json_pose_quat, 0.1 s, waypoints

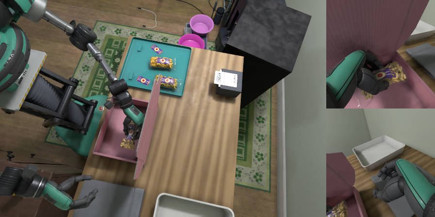R 460 -339 1044, 54 46 -71, 65 -76 1, 34, tips 15 22 125, 21 71 125, 4 71 125, -12 72 122, -28 74 109. L 528 -123 921, -10 -66 -75, -99 16 0, 29, tips 16 -21 125, 21 -66 126, 4 -64 125, -12 -59 122, -28 -61 109. Base. Camera 679 -238 1703, -5 32 -95, 98 21 2
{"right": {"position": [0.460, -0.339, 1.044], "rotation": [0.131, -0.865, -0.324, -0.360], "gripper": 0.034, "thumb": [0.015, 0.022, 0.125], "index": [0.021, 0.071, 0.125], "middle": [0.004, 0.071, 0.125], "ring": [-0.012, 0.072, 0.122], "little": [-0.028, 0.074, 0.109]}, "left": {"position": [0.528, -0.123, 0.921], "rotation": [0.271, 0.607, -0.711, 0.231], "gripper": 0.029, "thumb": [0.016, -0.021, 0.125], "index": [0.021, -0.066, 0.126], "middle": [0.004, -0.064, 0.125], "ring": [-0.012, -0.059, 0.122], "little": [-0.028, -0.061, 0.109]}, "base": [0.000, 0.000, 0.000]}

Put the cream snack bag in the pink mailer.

{"right": {"position": [0.460, -0.338, 1.044], "rotation": [0.134, -0.864, -0.321, -0.364], "index": [0.021, 0.072, 0.125], "ring": [-0.012, 0.071, 0.122]}, "left": {"position": [0.529, -0.125, 0.897], "rotation": [0.270, 0.610, -0.708, 0.233], "gripper": 0.015, "thumb": [0.015, -0.024, 0.124], "index": [0.021, -0.065, 0.126], "middle": [0.004, -0.063, 0.125], "ring": [-0.012, -0.058, 0.122]}}
